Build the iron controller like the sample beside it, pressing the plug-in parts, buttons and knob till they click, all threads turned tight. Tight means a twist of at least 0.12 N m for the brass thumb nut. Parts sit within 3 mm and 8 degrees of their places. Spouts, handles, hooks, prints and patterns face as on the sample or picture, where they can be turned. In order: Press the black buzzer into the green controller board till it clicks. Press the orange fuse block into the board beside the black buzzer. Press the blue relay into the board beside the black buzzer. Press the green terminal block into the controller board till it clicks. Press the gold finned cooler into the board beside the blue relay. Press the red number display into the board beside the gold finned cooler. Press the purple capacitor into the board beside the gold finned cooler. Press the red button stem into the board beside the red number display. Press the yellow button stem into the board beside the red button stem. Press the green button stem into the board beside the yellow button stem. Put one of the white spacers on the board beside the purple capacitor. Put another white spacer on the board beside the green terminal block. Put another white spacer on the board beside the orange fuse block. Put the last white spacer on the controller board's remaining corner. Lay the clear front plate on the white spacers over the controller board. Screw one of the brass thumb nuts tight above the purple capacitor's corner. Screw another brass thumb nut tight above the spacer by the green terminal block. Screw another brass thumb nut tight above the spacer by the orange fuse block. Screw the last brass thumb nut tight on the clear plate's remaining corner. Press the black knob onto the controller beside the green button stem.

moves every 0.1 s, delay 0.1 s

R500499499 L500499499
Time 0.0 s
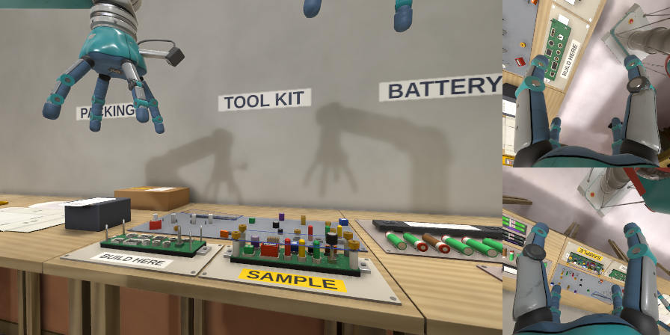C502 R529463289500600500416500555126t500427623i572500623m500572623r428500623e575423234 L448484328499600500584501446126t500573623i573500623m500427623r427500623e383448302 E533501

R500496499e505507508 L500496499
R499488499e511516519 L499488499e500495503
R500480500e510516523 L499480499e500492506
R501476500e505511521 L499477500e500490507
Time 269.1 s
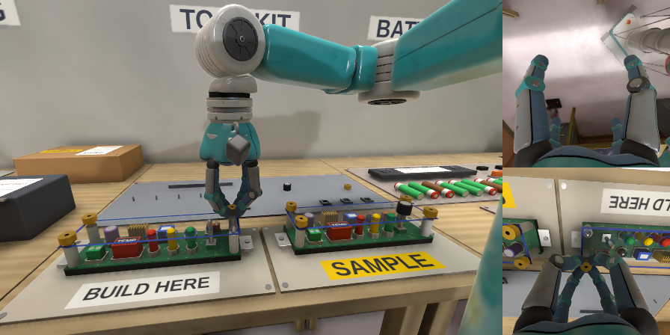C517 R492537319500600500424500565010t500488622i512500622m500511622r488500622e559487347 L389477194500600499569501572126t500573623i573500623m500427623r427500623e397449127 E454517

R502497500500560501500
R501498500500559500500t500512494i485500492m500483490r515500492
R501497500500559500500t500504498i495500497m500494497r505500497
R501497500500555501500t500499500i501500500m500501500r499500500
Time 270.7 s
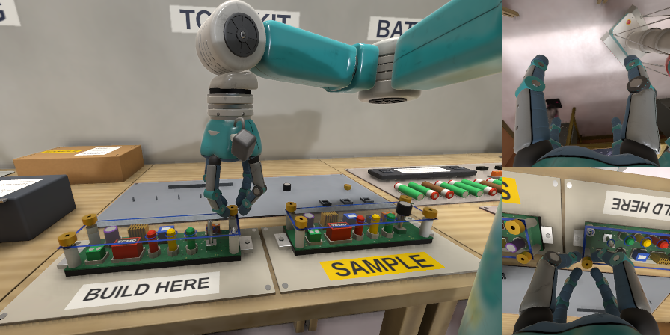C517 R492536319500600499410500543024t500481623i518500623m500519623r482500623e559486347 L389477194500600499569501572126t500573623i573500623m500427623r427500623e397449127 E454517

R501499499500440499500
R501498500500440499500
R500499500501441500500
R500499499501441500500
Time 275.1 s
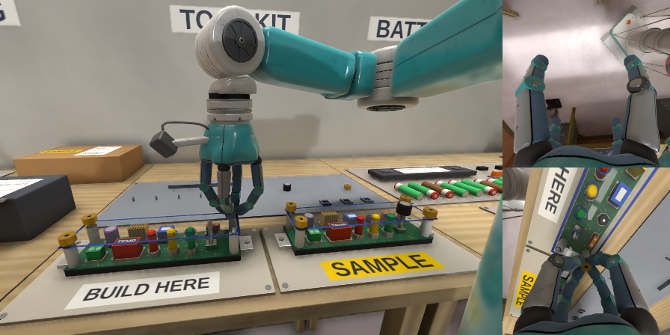C517 R492538319500600500526500597010t500488622i512500621m500512622r488500622e559490346 L389477194500600499569501572126t500573623i573500623m500427623r427500623e397449127 E454517

R501498500500509501500t500497500i503500500m500503500r497500500
R501497500500477500500
R501496499500453499500t500499499
R501496499500443499500m500502500
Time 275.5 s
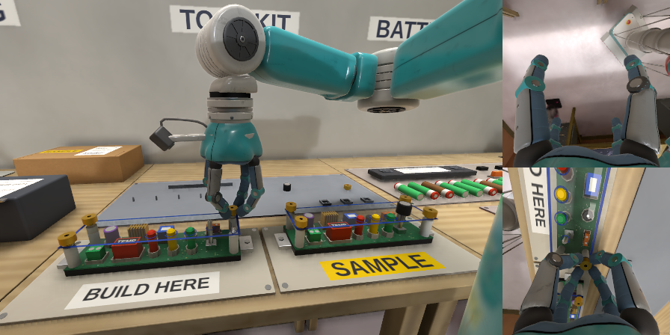C517 R492537319500600500540500592017t500484622i515500622m500514622r485500622e559490346 L389477194500600499569501572126t500573623i573500623m500427623r427500623e397449127 E454517

R501497499500441500500t500499500i502500500m500503500r498500500
R500498499500441500500t500498501i502500501r498500501
R500498499500441500500
R500498500500440500500i502500501m500502501r498500501
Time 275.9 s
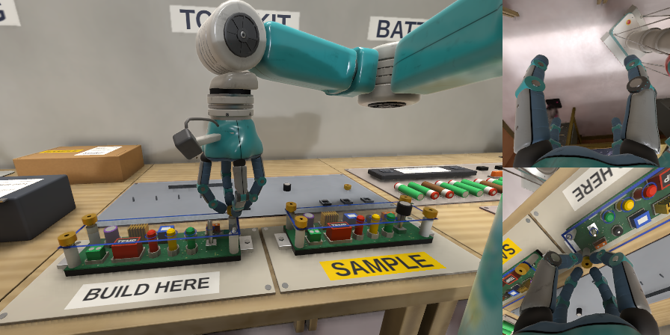C517 R492536319500600500456500590020t500483622i516500622m500517622r483500622e559488347 L389477194500600499569501572126t500573623i573500623m500427623r427500623e397449127 E454517

R500499500501440499500t500499501
R501499500501441499500
R500499499500441500500t500499500i501500500r499500500
R500499499500441500500t500499500
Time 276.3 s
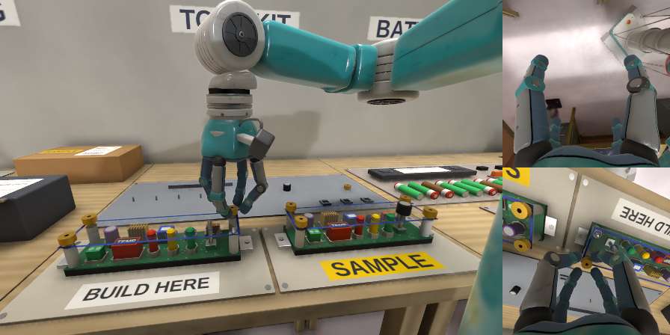C517 R492536319500600500402500521024t500482623i518500623m500519623r482500623e559487347 L389477194500600499569501572126t500573623i573500623m500427623r427500623e397449127 E454517

R501498500500441500500
R501498500500441499500
R501499500501441499500
R500499499501440500500
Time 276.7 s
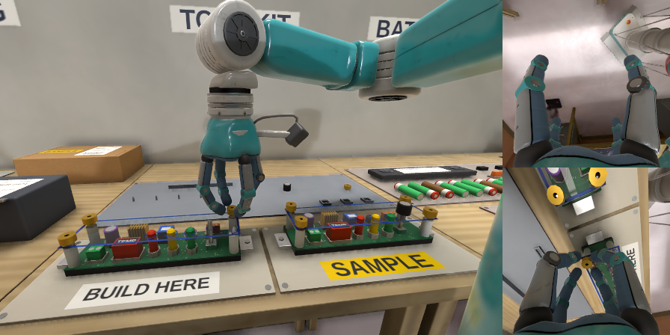C517 R492536319500600500422500438024t500481623i519500623m500519623r481500623e559486347 L389477194500600499569501572126t500573623i573500623m500427623r427500623e397449127 E454517

R500499499500440500500e501493501
R500499499500441500500
R500498500500441500500
R501498500500441499500
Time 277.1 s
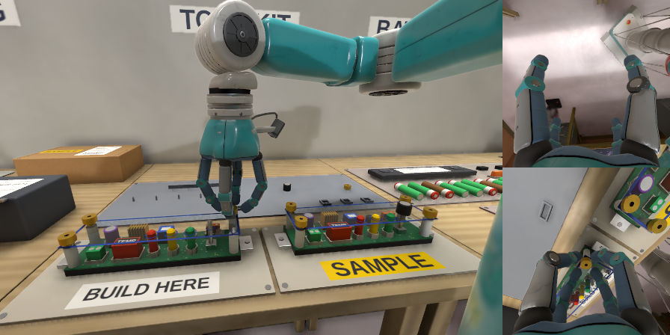C517 R492536319500600500500500400024t500481623i519500623m500519623r481500623e559483347 L389477194500600499569501572126t500573623i573500623m500427623r427500623e397449127 E454517

R501499500501441499500
R500500499501441500500
R500501499500440500500t500504500i497500500m500496500r504500500
R501501500500440500500t500505500i496500500m500495500r505500500
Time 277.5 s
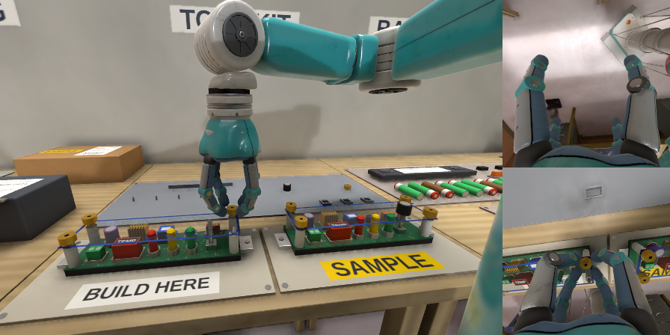C517 R492536319500600500578500437024t500481623i519500623m500519623r481500623e559482347 L389477194500600499569501572126t500573623i573500623m500427623r427500623e397449127 E454517

R501502500500445500500t500505500m500495500
R501501499500466500500t500505500i496500500m500494500r505500500
R500500499500488500500t500502500i496500500m500496500r504500500
Rt500504498i495500498m500494497r506500497
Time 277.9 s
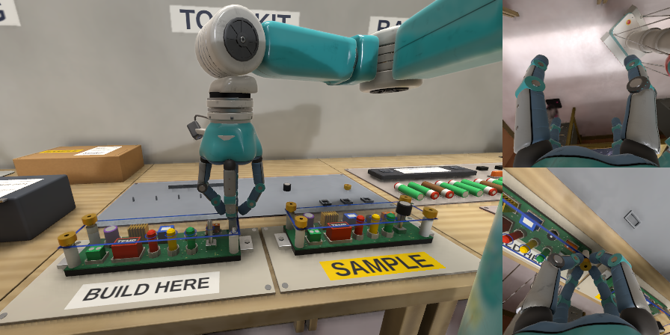C517 R492537319500600500600500506015t500486623i515500623m500514624r485500623e559482347 L389477194500600499569501572126t500573623i573500623m500427623r427500623e397449127 E454517

R501499500t500513492i483500490m500481488r518500489
R501499500500504500500t500520487i474500481m500472479r527500480
R501499500500525500500t500519488i476500483m500474481r526500482
R501498500500547500500t500520486i474500481m500472478r528500479
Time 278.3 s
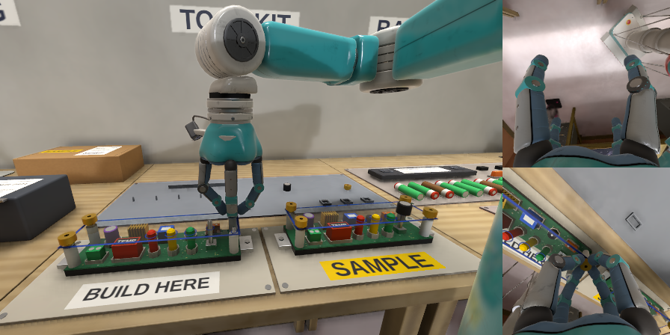C517 R492538319500600500600500505011t500488622i512500622m500512622r488500622e559482347 L389477194500600499569501572126t500573623i573500623m500427623r427500623e397449127 E454517

R501498500500557500500t500515491i481500488m500478486r522500486
R501498500500559500500t500517490i479500486m500476484r524500484
R501498500500559501500t500519488i476500483m500473481r527500481
R501498500500559501500t500521486i473500480m500470477r530500478
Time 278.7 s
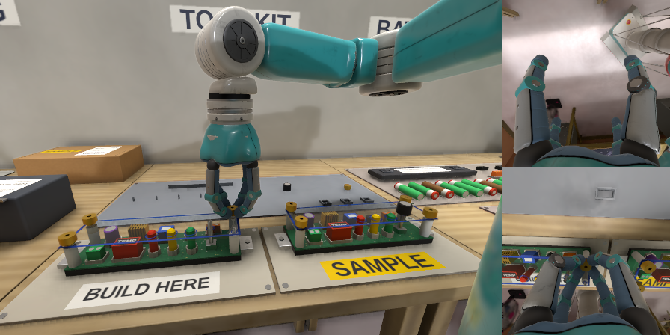C517 R492538319500600500574499433010t500488622i511500621m500511622r488500622e559484347 L389477194500600499569501572126t500573623i573500623m500427623r427500623e397449127 E454517

R501498500500560500500
R501498500500560500500r529500477e499500500
R501497500500559500500
R501497500500559500500
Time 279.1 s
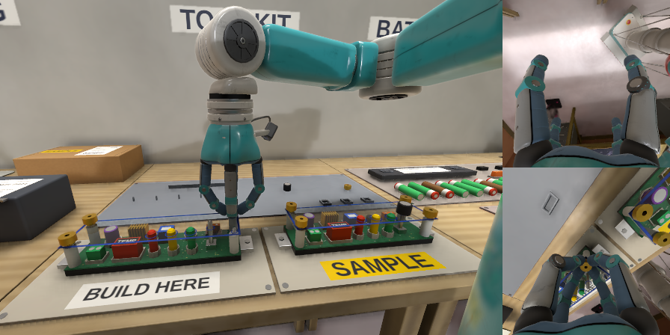C517 R492538319500600500494500400010t500489622i511500621m500511622r488500622e559485347 L389477194500600499569501572126t500573623i573500623m500427623r427500623e397449127 E454517

R501498500500559500500
R501498500500559501500
R501497500500560501500
R501497500500560500500
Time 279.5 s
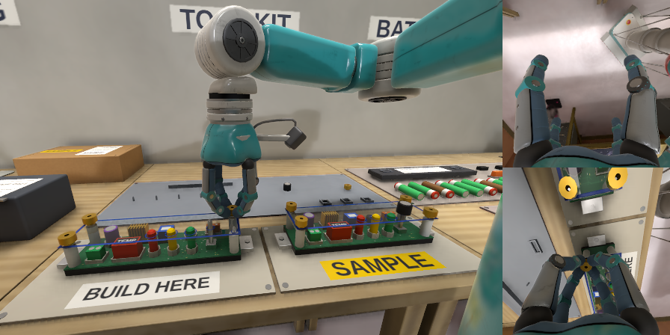C517 R492538319500600500419500441009t500489622i511500621m500511622r488500622e559486347 L389477194500600499569501572126t500573623i573500623m500427623r427500623e397449127 E454517

R501498500500559500500
R501497500500559501500
R501497500500559501500
R501498500500560500500
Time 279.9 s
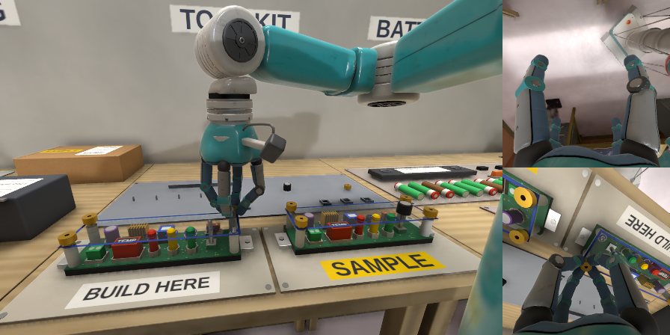C517 R492538319500600500404500526009t500489622i511500621m500511622r489500621e559488347 L389477194500600499569501572126t500573623i573500623m500427623r427500623e397449127 E454517

R501497500500560500500
R501497500500560501500
R501497500500560501500
R501497500500557501500t500516490i479500486m500476484r523500485
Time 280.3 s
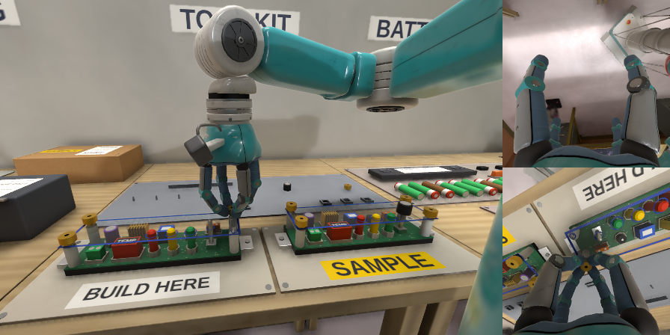C517 R492538319500600500460500592009t500489622i511500621m500511622r489500621e559491346 L389477194500600499569501572126t500573623i573500623m500427623r427500623e397449127 E454517

R501497500500543501500t500506497i492500496m500491496r508500496
R501499499500500500500t500499500i501500500m500501500r499500500
Rt500498500i502500500m500502500r498500500
Rt500497500i503500500m500503500r497500500
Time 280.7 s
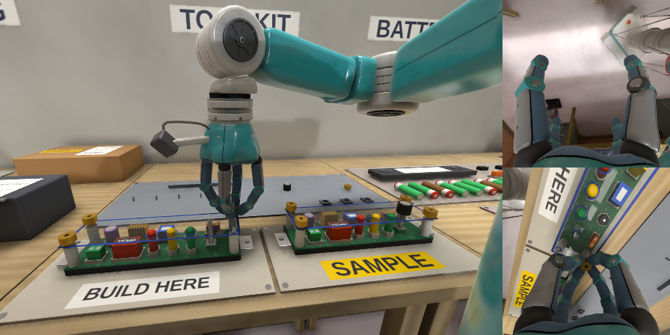C517 R492538319500600500507500600011t500487622i513500622m500512623r488500622e559492346 L389477194500600499569501572126t500573623i573500623m500427623r427500623e397449127 E454517

Rt500497500r497500500
Rm500502500
Rt500498500r499500500
Rt500498500
